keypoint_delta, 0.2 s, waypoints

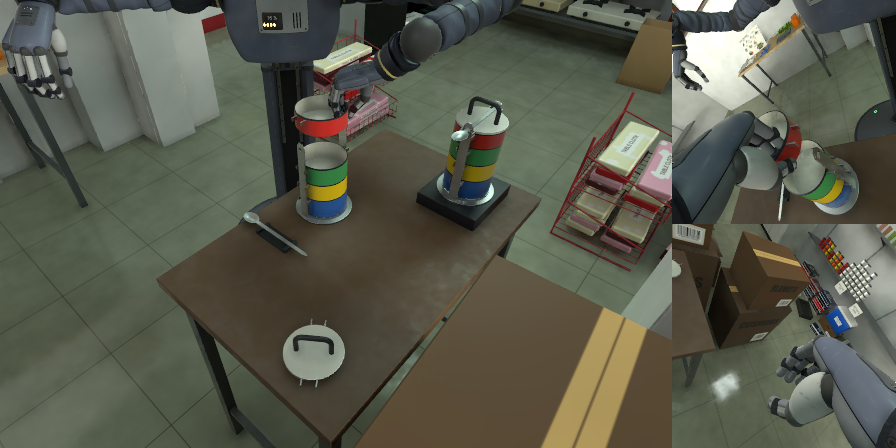R -504 382 769, 0 100 1, -4 1 -100, 26, tips 15 26 125, 21 68 126, 5 67 125, -13 68 121, -28 69 110. L 25 482 848, -16 99 3, 93 17 -32, 0, tips 19 -44 123, 21 -57 126, 4 -50 123, -12 -48 120, -26 -52 109. Camera 734, 0 69 73, 100 0 0

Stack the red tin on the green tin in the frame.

R500500500500500496500500505t500500500i500500500m500500500r500500500l500500500 L503511497496499505496498505t492467480i498528486m501508495r501504498l500503499
